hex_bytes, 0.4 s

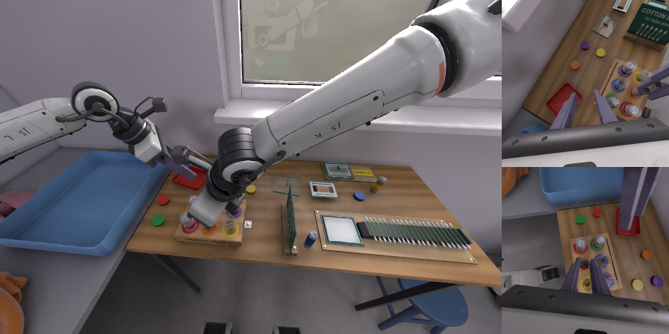R -114 384 220, -39 91 17, 41 0 91, 23. L -190 363 359, 37 91 21, 50 0 -87, 42. Base. Camera 489, 0 70 72, 100 0 0

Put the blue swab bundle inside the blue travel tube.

800807801800800800B7A800800800800800800AC0800800800
